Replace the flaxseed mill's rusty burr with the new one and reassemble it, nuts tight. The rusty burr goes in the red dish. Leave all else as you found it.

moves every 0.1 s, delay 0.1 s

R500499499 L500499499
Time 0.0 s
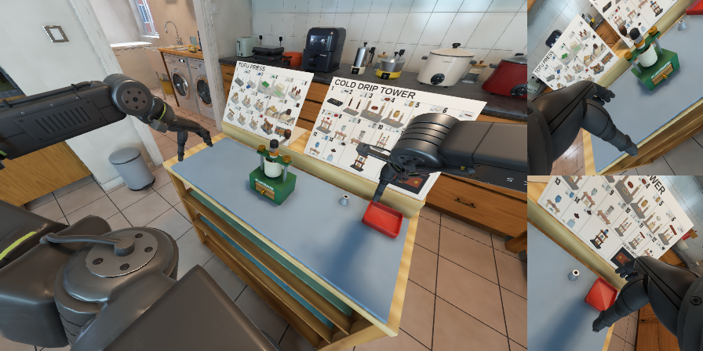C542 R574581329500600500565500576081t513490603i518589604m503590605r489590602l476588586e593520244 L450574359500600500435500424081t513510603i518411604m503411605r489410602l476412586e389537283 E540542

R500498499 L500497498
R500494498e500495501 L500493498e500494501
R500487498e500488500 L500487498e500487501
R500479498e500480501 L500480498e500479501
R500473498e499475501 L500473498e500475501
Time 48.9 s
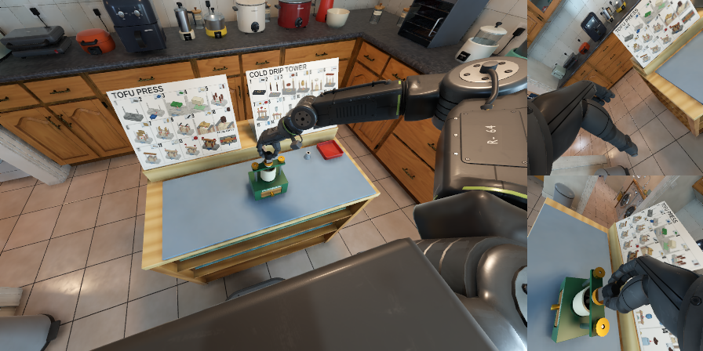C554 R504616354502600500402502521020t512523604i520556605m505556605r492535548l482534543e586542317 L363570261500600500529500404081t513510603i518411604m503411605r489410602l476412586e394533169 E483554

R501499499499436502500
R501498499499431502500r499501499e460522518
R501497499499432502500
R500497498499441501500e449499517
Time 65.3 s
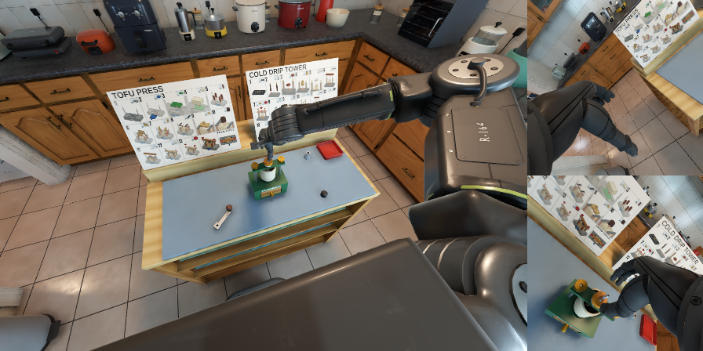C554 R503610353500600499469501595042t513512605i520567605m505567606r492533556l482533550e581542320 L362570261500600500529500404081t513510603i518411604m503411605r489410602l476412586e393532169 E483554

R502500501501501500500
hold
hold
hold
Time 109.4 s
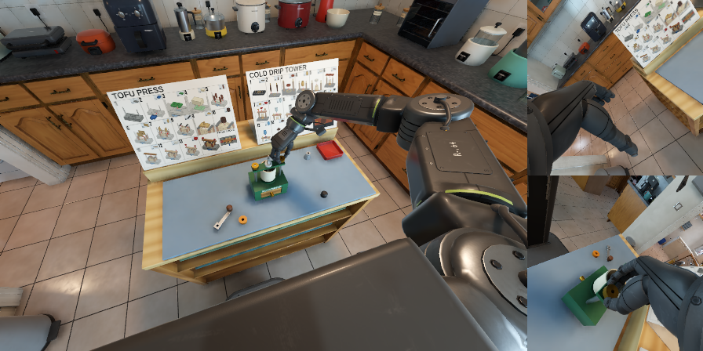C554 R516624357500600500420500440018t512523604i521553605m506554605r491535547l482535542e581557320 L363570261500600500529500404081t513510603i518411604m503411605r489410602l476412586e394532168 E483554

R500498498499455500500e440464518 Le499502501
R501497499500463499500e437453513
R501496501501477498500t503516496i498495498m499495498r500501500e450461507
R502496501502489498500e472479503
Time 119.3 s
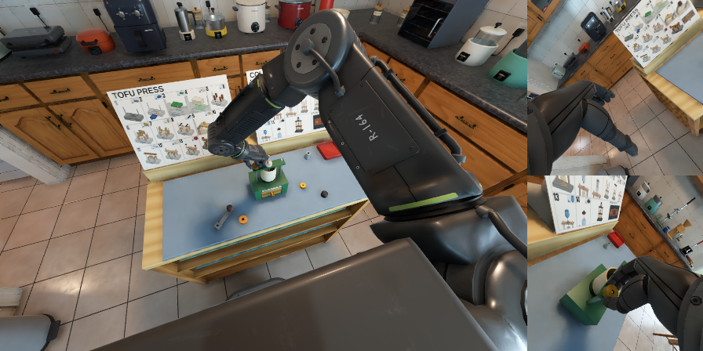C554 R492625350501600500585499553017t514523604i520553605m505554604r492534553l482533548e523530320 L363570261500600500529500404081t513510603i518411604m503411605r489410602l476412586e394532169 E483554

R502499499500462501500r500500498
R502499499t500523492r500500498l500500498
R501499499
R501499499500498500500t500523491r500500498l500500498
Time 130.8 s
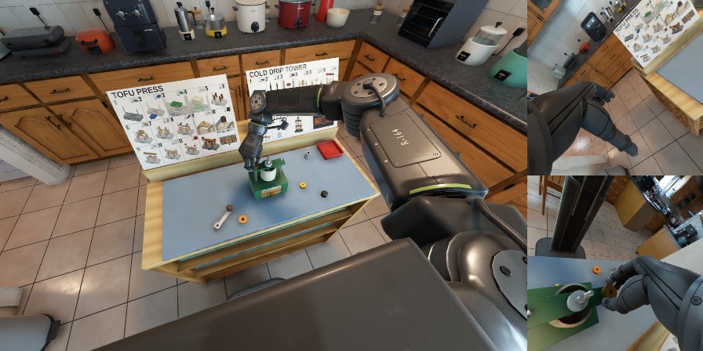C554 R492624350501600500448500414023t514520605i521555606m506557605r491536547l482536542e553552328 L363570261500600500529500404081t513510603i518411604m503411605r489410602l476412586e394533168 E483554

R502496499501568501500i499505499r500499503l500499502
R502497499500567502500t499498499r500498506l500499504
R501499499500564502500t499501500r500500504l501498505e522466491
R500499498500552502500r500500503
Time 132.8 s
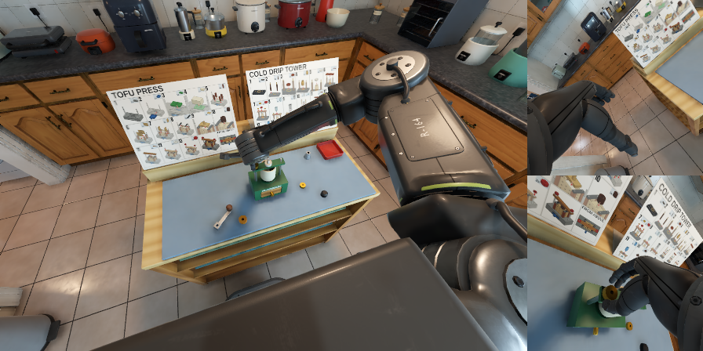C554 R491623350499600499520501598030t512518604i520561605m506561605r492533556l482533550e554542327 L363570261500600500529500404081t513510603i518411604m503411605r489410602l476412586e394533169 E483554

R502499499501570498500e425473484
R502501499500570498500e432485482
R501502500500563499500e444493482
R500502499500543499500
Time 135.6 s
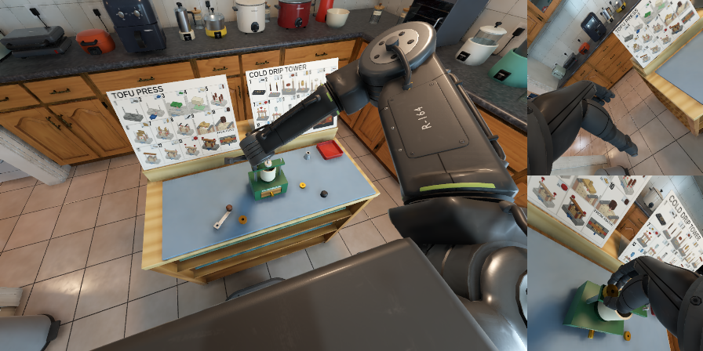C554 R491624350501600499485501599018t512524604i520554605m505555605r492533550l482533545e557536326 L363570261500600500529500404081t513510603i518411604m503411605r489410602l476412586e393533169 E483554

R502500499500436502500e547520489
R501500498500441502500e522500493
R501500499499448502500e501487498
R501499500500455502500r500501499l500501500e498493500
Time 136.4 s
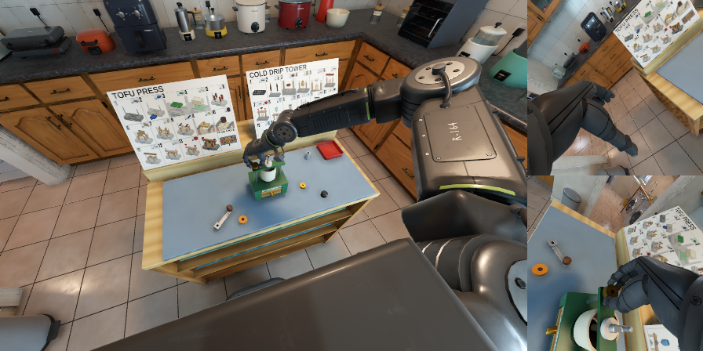C554 R492625350502600500401502516018t513524604i520554605m505554605r492535547l482535543e575546323 L363570261500600500529500404081t513510603i518411604m503411605r489410602l476412586e394533169 E483554

R501499499499436501500
R501499499499432501500
R501499498499435502500e448515512
R501499498499442501500e445500511
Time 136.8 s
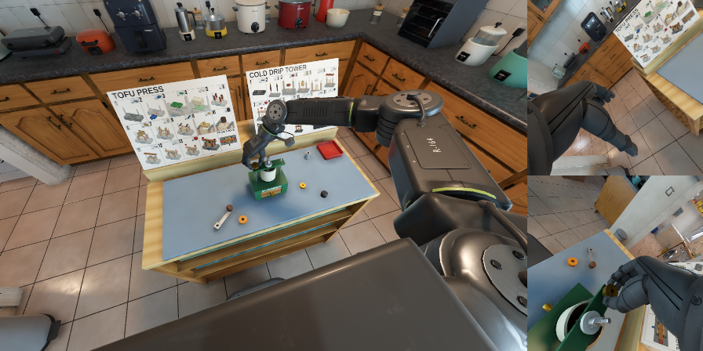C554 R492625350501600500413501451018t514524604i521554605m505554605r492535547l482535543e569559325 L363570261500600500529500404081t513510603i518411604m503411605r489410602l476412586e394533169 E483554

R500500498500448500500e442484509
R501499499501461499500e450475506
R501498499501476499500
Rt499515495i499494498m500495498r499501500
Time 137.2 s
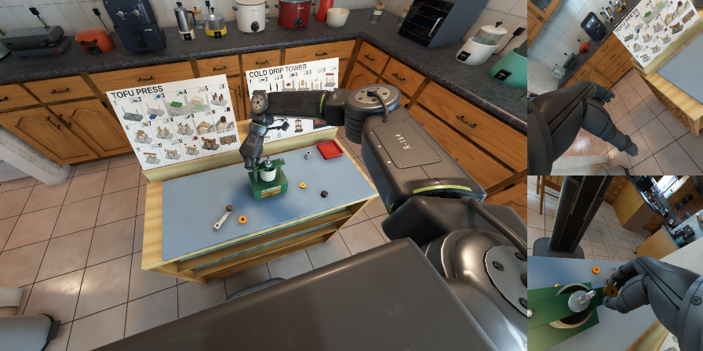C554 R492624349500600499457499410018t514523605i520553605m505553605r492535547l482535543e552556327 L363570261500600500529500404081t513510603i518411604m503411605r489410602l476412586e394533168 E483554

hold
hold
hold
R501499499501501499500t499511498i499496499m500496499
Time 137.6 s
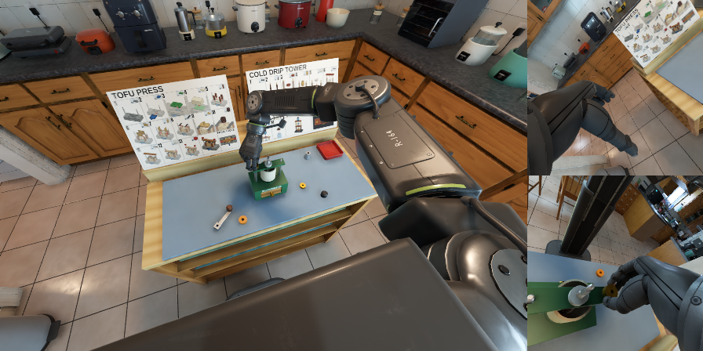C554 R492624350500600499466499406018t513523604i521554605m505554605r491536547l482535543e548554328 L363570261500600500529500404081t513510603i518411604m503411605r489410602l476412586e394533168 E483554

R500499499500503500500t500503500i500499500m500499500
R500498499500510500500t500499500i500501500m500501500
R500497499500519500500t500499500i500501500e515495500
R501496499501536500500t500499500i500502500m500502500
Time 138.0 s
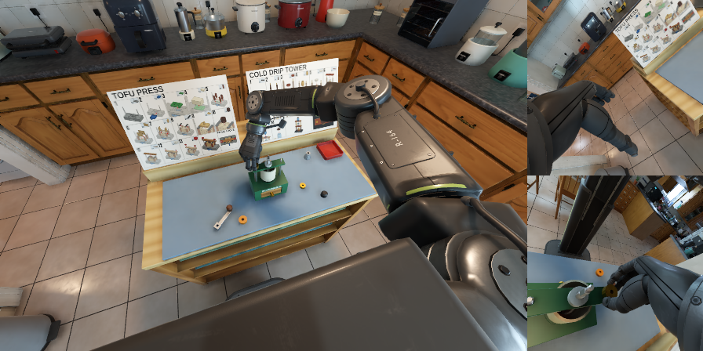C554 R492624350500600499462500407020t513522605i521555606m505554605r491536547l482535543e549554328 L363570261500600500529500404081t513510603i518411604m503411605r489410602l476412586e394533168 E483554

R501495499501552500500t500498500i500502500m500503500
R502495499501564500500t500497499i500504500m500504500e558490491
R503497499500568501500t501497499e553488489
R502498499500567502500
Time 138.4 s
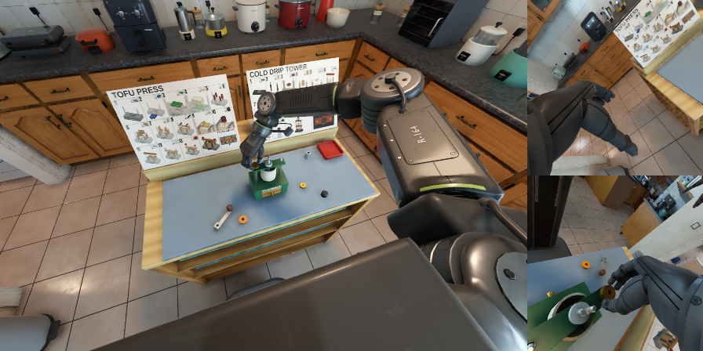C554 R492623350502600501422502438026t513519605i521557606m505557605r491536547l482535543e562550326 L363570261500600500529500404081t513510603i518411604m503411605r489410602l476412586e394533168 E483554

R501498499501563502500t500501500i500502500m500502500r500499503l500500501e518464492
R500498499500552502500t499501500i499501500l501498503
R499498498500538502500m501501500r501497504l501497504
R501498499500526501500r500499505l501498504e475457497
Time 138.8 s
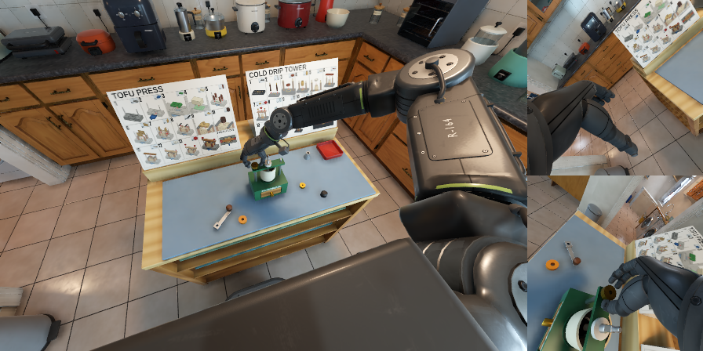C554 R491623350502600500400502506029t513518604i521560606m505560605r491535549l482535544e571540324 L362570261500600500529500404081t513510603i518411604m503411605r489410602l476412586e393533169 E483554

R502499499500520500500l500500503e478470498
R503499499500518500500l500500502
R501500497500518500500r500500502e507505500
R501499498500519501500l500500501
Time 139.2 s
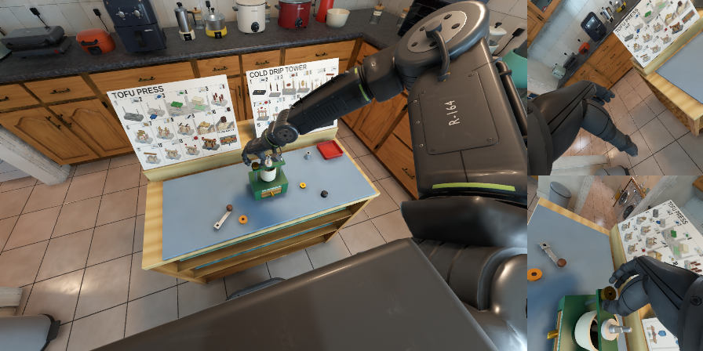C554 R492623350501600500406501533029t513518604i520560606m506560605r491534554l482533549e565529323 L363570261500600500529500404081t513510603i518411604m503411605r489410602l476412586e394533169 E483554

R500500500500524500500l500500501e528537501
R501499501501538500500
R502499501501554500500
R502498502502565500500
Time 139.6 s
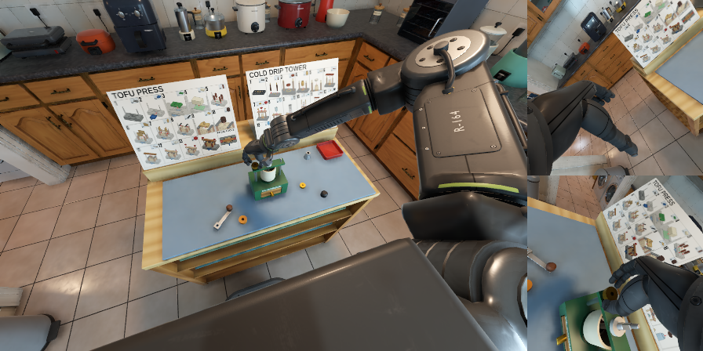C554 R491623349501600498418502557029t513518604i520560606m506560605r492534555l482533550e572538323 L363570261500600500529500404081t513510603i518411604m503411605r489410602l476412586e393533169 E483554

R501498501502569501500e470521510
R500499500502570500500e449501512
R499499498501569500500e433482510
R500499499501569499500e421467504
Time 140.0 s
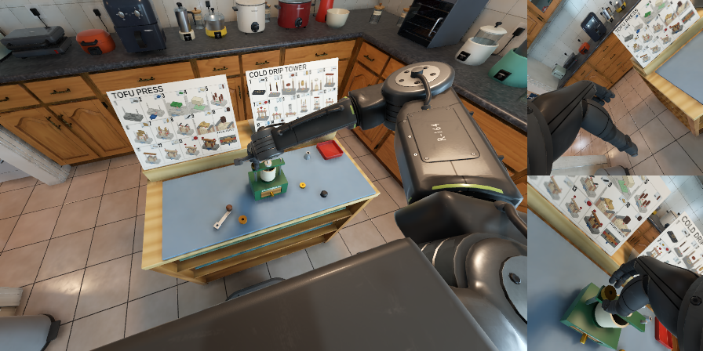C554 R491623350500600499480501598029t513518604i520560606m506560605r492534555l482533550e566547326 L362570261500600500529500404081t513510603i518411604m503411605r489410602l476412586e393533169 E483554

R501499499501569498500e419465497
R502499499501570498500e420468490
R502499499501570498500e426476485
R502501499501570498500e432485482
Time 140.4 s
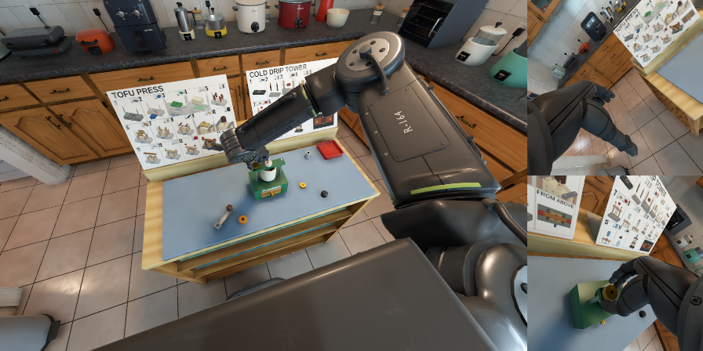C554 R492623350499600499556501583029t513518604i520560606m506560605r492534555l482533550e541537326 L363570261500600500529500404081t513510603i518411604m503411605r489410602l476412586e394533169 E483554

R501502499500564499500e444493482
R500502499500544500500
Rm499502500
R501499500m500501500
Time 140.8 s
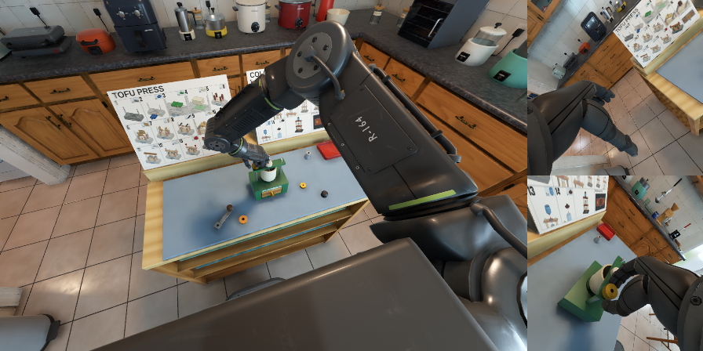C554 R492624350500600500597500524029t513518604i520560606m506560605r492534555l482533550e523533321 L363570261500600500529500404081t513510603i518411604m503411605r489410602l476412586e394533169 E483554

hold
hold
R501500499i500498500m500499500
R502500500500499500500t500504500i500494500m500495500
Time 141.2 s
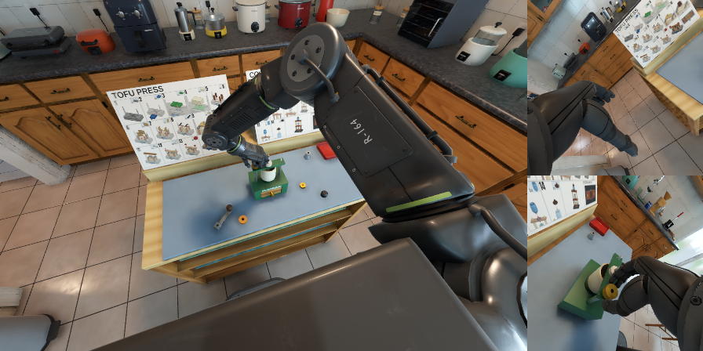C554 R492624350500600500598500518030t513518604i520560606m506560605r492534555l482533550e521533321 L363570261500600500529500404081t513510603i518411604m503411605r489410602l476412586e394533169 E483554

hold
R503500500500498500500i500494500m500495500
R502500499500498500500t500503500i500499499m500495500
R501500499500497500500t500499500m500495500
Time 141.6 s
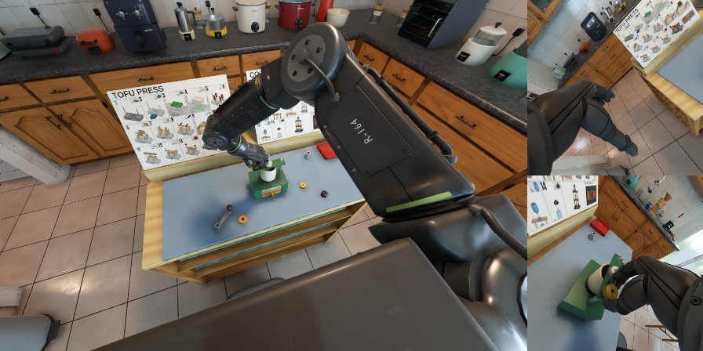C554 R492624350500600500598500519022t513521604i520555606m506556605r492534555l482533550e522533321 L363570261500600500529500404081t513510603i518411604m503411605r489410602l476412586e394533169 E483554

R500500499500493500500t500501500i500497500m500499500
R501500499500485500500t500507498i499493499m500498498r500500499l500500499e499491497
R501499500500467500500t501511497i499492498m499495497r500500497l501500498
R501500499500450500500t501512497i499492497e522487504
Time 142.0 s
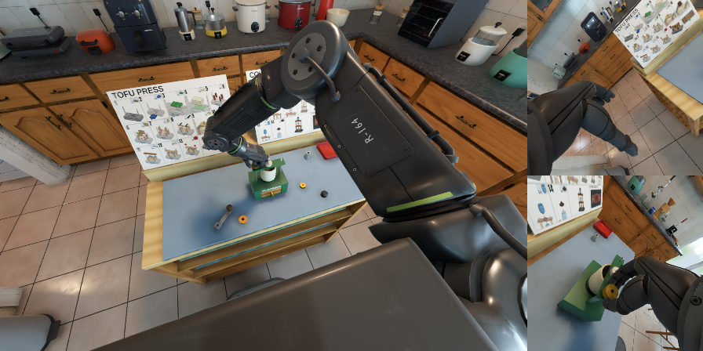C554 R492624350500600500596500527020t513522604i520555606m506555605r492534555l482533550e521532321 L363570261500600500529500404081t513510603i518411604m503411605r489410602l476412586e394533169 E483554

R501499499499437500500t501512497i499492498m500494498l501501498e545498513
R501499499499432501500t501513497i499492498r500500498l501500498e558504516
R501499499500430501500i498491498r500500498e564508514
R500499498500430501500r500500498l500500498e570515511
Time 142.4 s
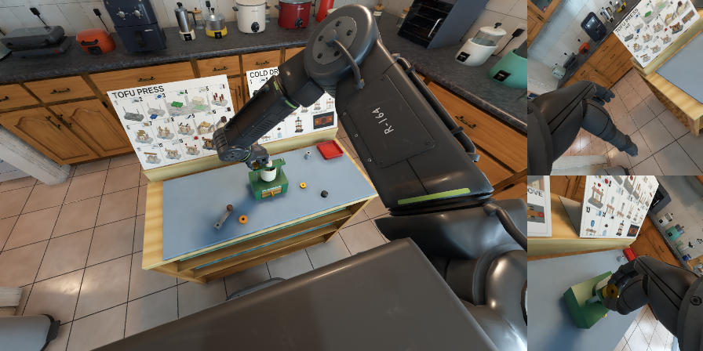C554 R493624350501600499561500579018t513523604i520554606m505553605r492534552l483533547e533530323 L363570261500600500529500404081t513510603i518411604m503411605r489410602l476412586e394533169 E483554

R500499498500430501500e580526507
R500499498500431501500i499491497r500500498l500500498e585537502
R501500498500430501500e582539494
R502500499500431501500e566531490 Le500498501
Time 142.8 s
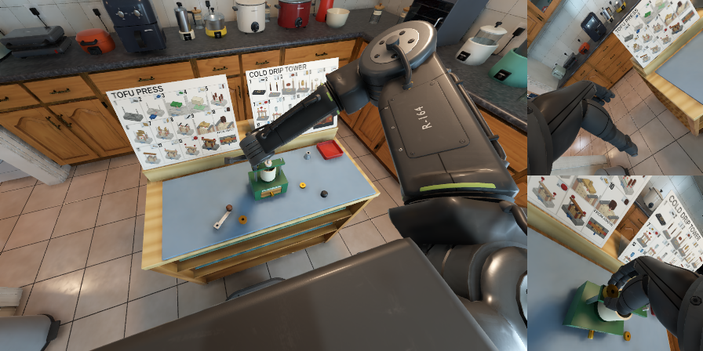C554 R492624350501600499485501599018t511523604i520554606m505554605r492534550l482533545e557536326 L363570261500600500529500404081t513510603i518411604m503411605r489410602l476412586e393533168 E483554

R502500499500436501500t504512496r500501498l500501499e547519489
R502499498499441502500e523501493
R502500498499448502500
R501499500500455502500e498493500
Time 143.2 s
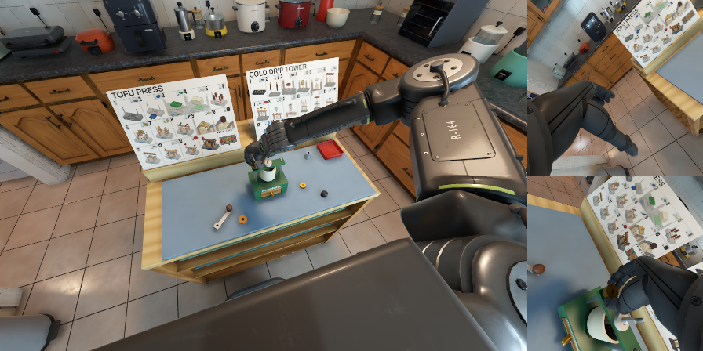C554 R492624350502600499421502562018t512524604i520554606m505554605r492534548l482534544e574543323 L363569261500600500529500404081t513510603i518411604m503411605r489410602l476412586e394532168 E483554

R501499500501460502500
R501499500500463501500e512539499
R502499499499457501500
R502499499499447501500
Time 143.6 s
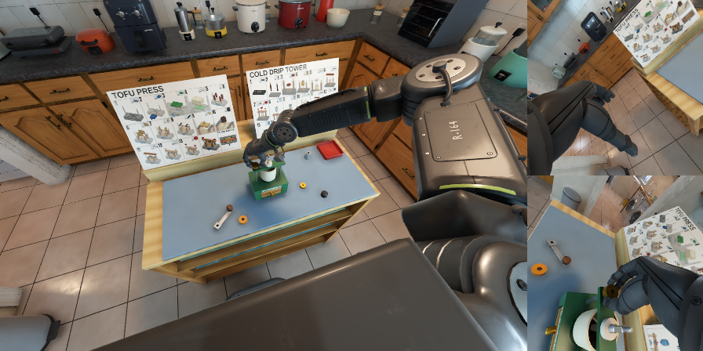C554 R492624350502600500401502517018t513523604i520554605m505553605r492534548l482534543e575545323 L363570261500600500529500404081t513510603i518411604m503411605r489410602l476412586e394532168 E483554

R502499499499437501500
R501499499499432501500e458525510
R501499498499434501500
R501499498499441501500e446501510
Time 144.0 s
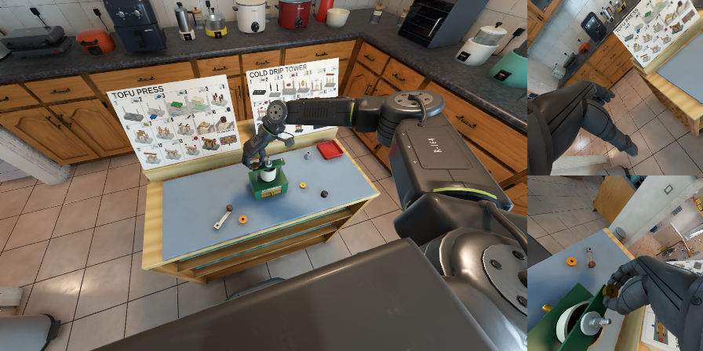C554 R492624350502600500412501453018t513523603i520554606m505554605r492534548l482534543e570559324 L363570261500600500529500404081t513510603i518411604m503411605r489410602l476412586e394532168 E483554

R501499498499447501500e443484508
R502499499500460500500e450474506
R502498500501476500500t501513497m500496499r500501499l500501499
hold
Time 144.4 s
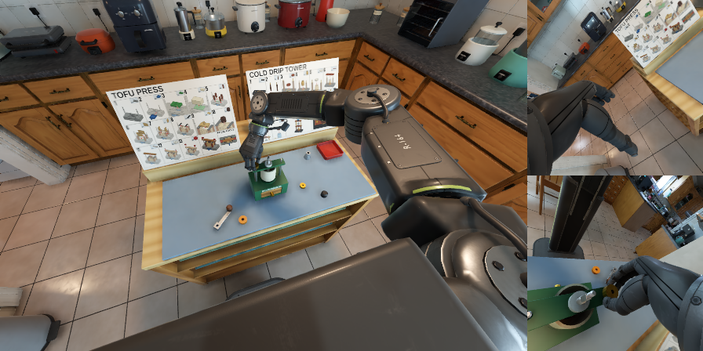C554 R492625349500600499457499410018t513522604i520553605m505553605r492534548l482534543e552556327 L363570261500600500529500404081t513510603i518411604m503411605r489410602l476412586e394532168 E483554

hold
hold
hold
R501499499t500510498i499493498m500496499r500501500
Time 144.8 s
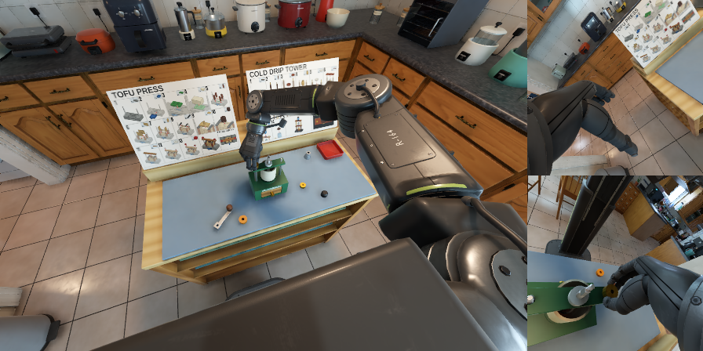C554 R492624350500600500465500406018t513523604i520554605m505553605r492535547l482535543e549553328 L363569261500600500529500404081t513510603i518411604m503411605r489410602l476412586e394532168 E483554

R500499499500503500500t500503499i500498499m500499499
R500498499500509500500t500499500i500501500m500501500r500499500
R501497499500519500500t500499500i500501500r500499500e515494500
R501496499500536500500t500499500i500502500m500502500
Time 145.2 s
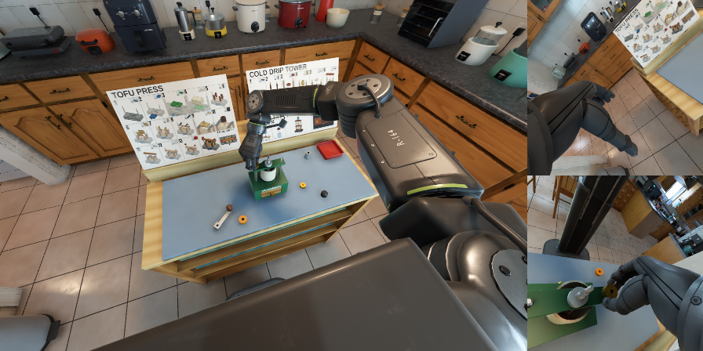C554 R492624350500600500460500408021t513521604i521555605m506554605r492535547l482535542e549553328 L363570261500600500529500404081t513510603i518411604m503411605r489410602l476412586e394532168 E483554

R501495499501552500500t500498500i500503500m500503500
R502496499501563500500t500496500i500504500m500504500
R503497498500568501500e553486489
R502497498500567502500t500499500i500503500m500503500r500500502l500500501
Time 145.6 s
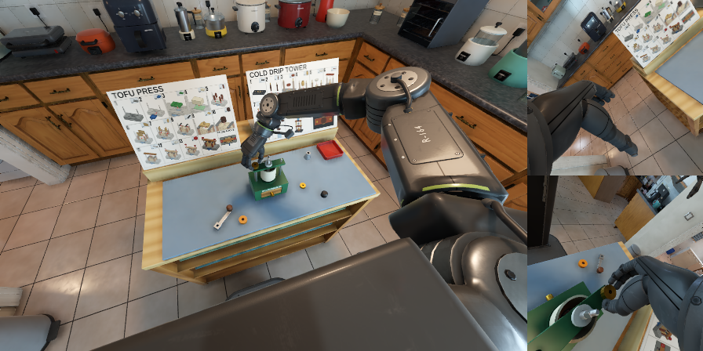C554 R492623350502600501416502445027t513518604i521558606m506558605r492535547l482535542e562550327 L363570261500600500529500404081t513510603i518411604m503411605r489410602l476412586e394532168 E483554

R500498499500564502500t500501500i499502500r500499503l500498504e521467491
R499498499500552502500r500499506l500499503
R499498498500537502500l501499505
R501498498500526501500e475458497
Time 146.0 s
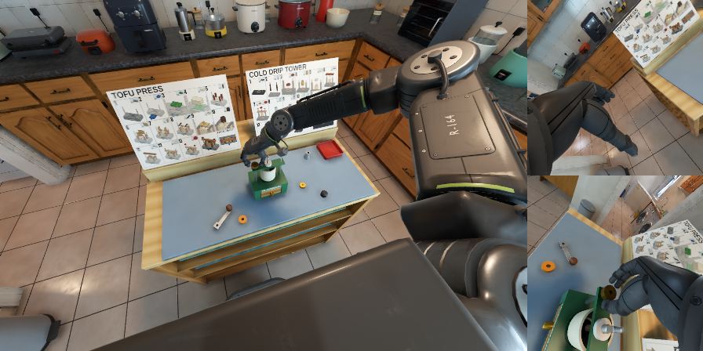C554 R491623350501600500401501512029t513518604i520561606m506560605r492534551l482534546e571539324 L362569261500600500529500404081t513510603i518411604m503411605r489410602l476412586e393532169 E483554

R502499499500520500500r500500502l500499503e479470498
R502499499500519500500r500500502
R501500497500518500500l500500501e507506500
R501499498500518501500
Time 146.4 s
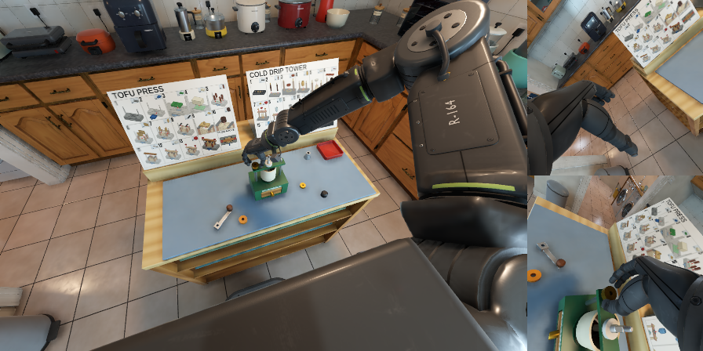C554 R492623350501600499407501535029t513518604i520561606m506560605r492534554l482533549e565529323 L363570261500600500529500404081t513510603i518411604m503411605r489410602l476412586e394532169 E483554

R501500499501523500500
R501499501501538500500l500500501e527548501
R501499501501554500500
R502498502502566501500e491536507
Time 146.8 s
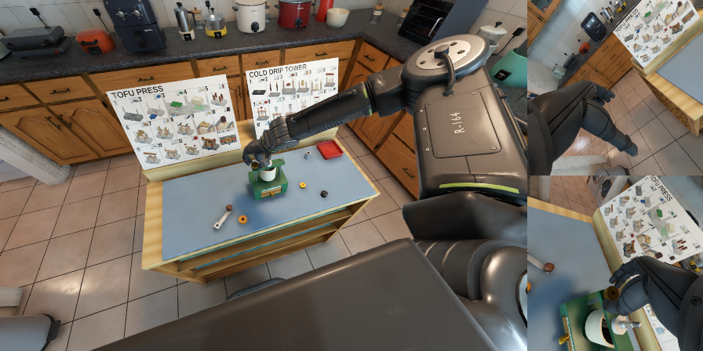C554 R491623349502600499422502563029t513518604i520561606m506560605r492534555l482533550e571537323 L363570261500600500529500404081t513510603i518411604m503411605r489410602l476412586e394532169 E483554

R501498502502570501500e469520510
R500498500502570500500e449500512
R499500498501569499500e433483510
R500499498501569499500e423469505
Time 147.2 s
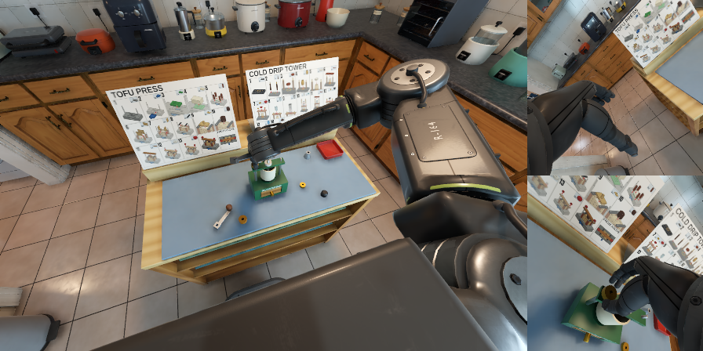C554 R491622350499600499490501600029t513518604i520561606m506560605r492534555l482533550e566546326 L362569261500600500529500404081t513510603i518411604m503411605r489410602l476412586e393532169 E483554

R501499499501570498500e418464497
R502499499501570498500e421468490
R502499499501570498500e427476485
R502501499500570499500e433485482
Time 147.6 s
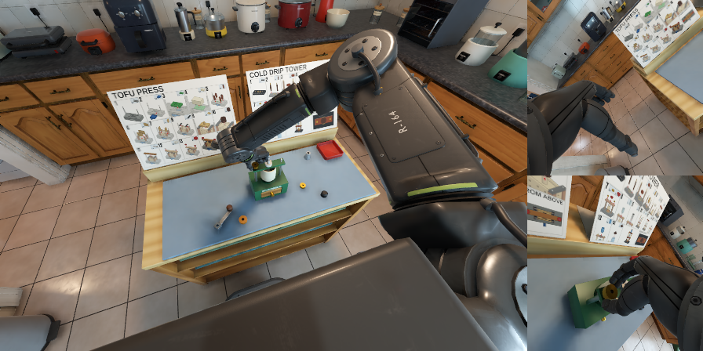C554 R492623350500600499564501576029t513518604i520561606m506560605r492534555l482533550e541537326 L363570261500600500529500404081t513510603i518411604m503411605r489410602l476412586e394532169 E483554

R501502499500563499500e443493482
R500502499500543500500
R500500500500522500500
hold
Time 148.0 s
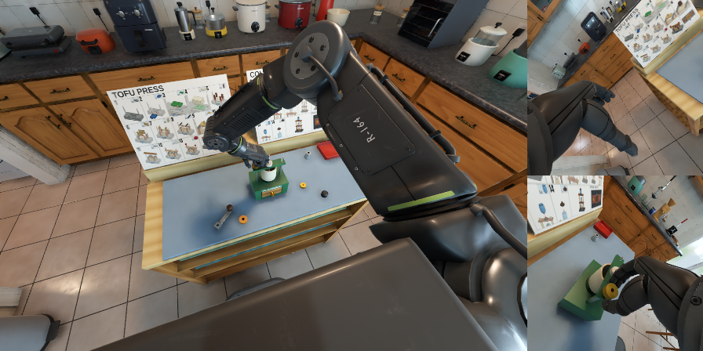C554 R492624350500600500598500522029t513518604i520561606m506560605r492534555l482533550e523533321 L363570261500600500529500404081t513510603i518411604m503411605r489410602l476412586e394532169 E483554

hold
hold
Ri500498500m500499500
R502499500500499500500t500504500i500494500m500495500
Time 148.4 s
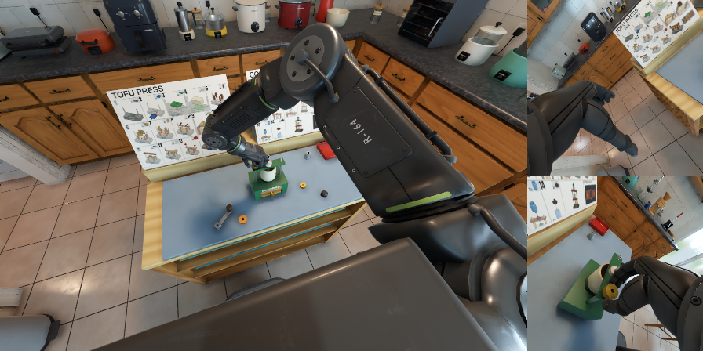C554 R492624350501600499598500518029t513518604i520561606m506560605r492534555l482533550e521533321 L363570261500600500529500404081t513510603i518411604m503411605r489410602l476412586e394532169 E483554

hold
R503499500500498500500t500504500i500494500m500495500
Rt500504500i500494500m500495500
R501499499500497500500t500499500i500498500m500497500
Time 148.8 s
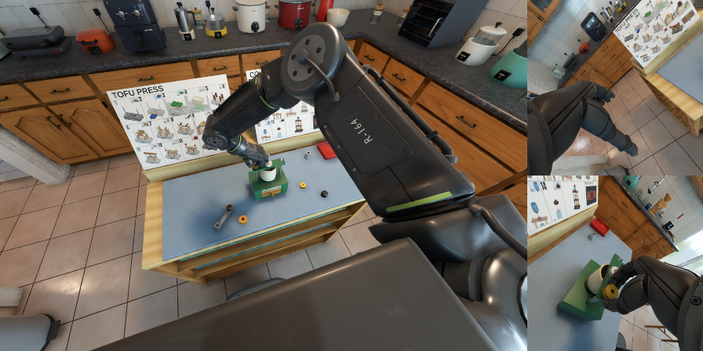C554 R492624350501600499598499520021t513521604i520555606m506555606r492534555l482533550e522533321 L363570261500600500529500404081t513510603i518411604m503411605r489410602l476412586e394532169 E483554

R501500499500493500500t500505499i500497499m500498499l500500499
R501500499500485501500t501512497i499495498m499496498r500500498l500500498e499490497
R501500499500467501500t501516496i499492497m499494497l501500498
R501500499500449500500t501512497i499494498m500495498r500500497l501500498e522487504
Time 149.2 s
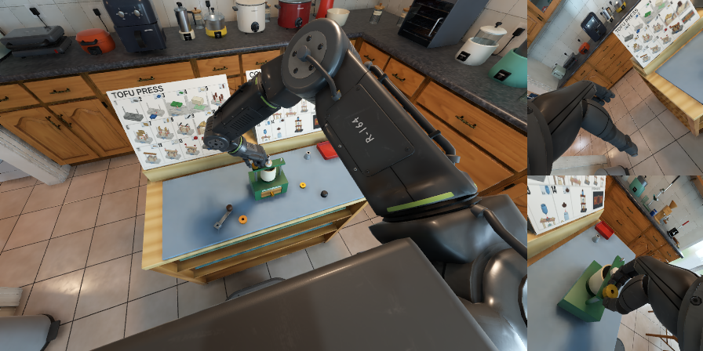C554 R492624350500600499595500530019t513522604i520554606m505554605r492534554l482533549e522532321 L363570261500600500529500404081t513510603i518411604m503411605r489410602l476412586e394532169 E483554

R502499499500437500500t500510497m500496498l501500498e543496512
R501499499500432501500t500511497m500496498r500500498e558504516
R501499500500431501500t500513497i499492498m500495498r500500498l500500498e563507514
R500499499500430501500t500514496r499500498l500500498e573517512
